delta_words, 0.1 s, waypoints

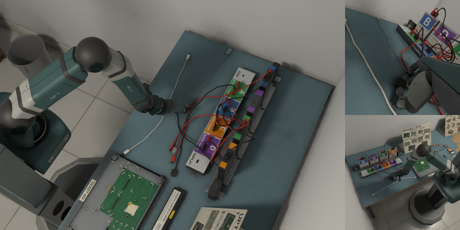R -89 1436 734, -1 98 18, 100 0 8, 10, tips 17 29 106, 18 63 108, 6 44 68. Base. Camera 1431, -7 89 45, 100 7 0

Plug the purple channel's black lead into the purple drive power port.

R left 1 down 1 away 1 tipaway 16 cw 18 tipright 1 close 2t500501500i500499500m500500500 B501500500
